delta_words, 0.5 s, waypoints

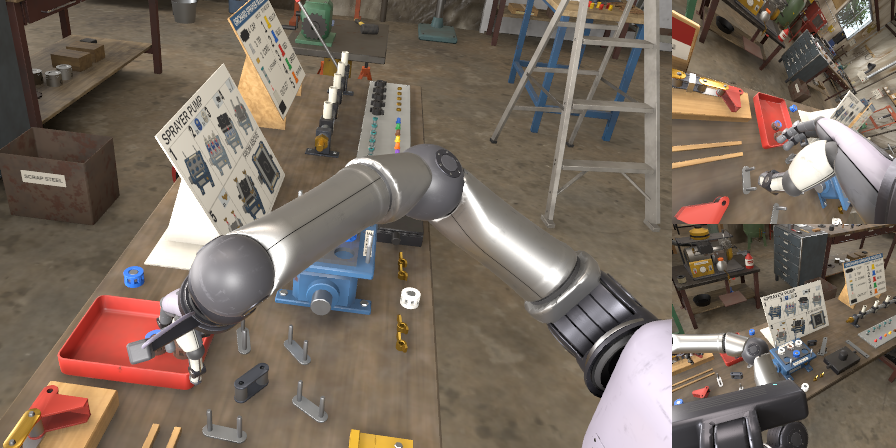R -127 486 486, -1 100 0, -55 -1 84, 44, tips 13 11 104, 20 67 105, 5 67 105, -8 34 55. Base. Camera 677, 4 52 85, 100 -8 0

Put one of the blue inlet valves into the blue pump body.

R right 36 down 12 near 130 ccw 13 open 1t500500500i500500500m500500500r500500500 B500500500
